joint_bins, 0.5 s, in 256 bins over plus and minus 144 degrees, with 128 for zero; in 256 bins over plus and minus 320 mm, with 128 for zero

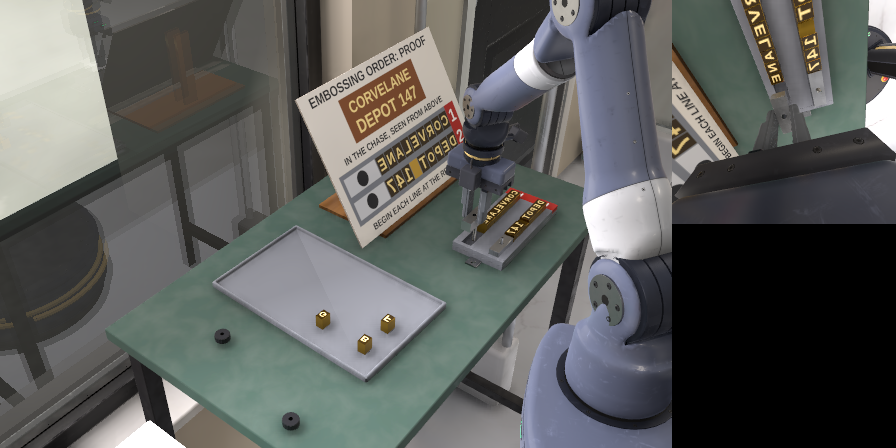R joints 54 38 96 0 46 -122, 312 -342 76, 1 0 -100, -93 37 -1, 19. Torso joints 551. Base. Camera 212 780 874, 25 -76 -60, -95 -30 -2

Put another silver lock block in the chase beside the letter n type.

129 128 128 128 128 127 22 128 128 128 128
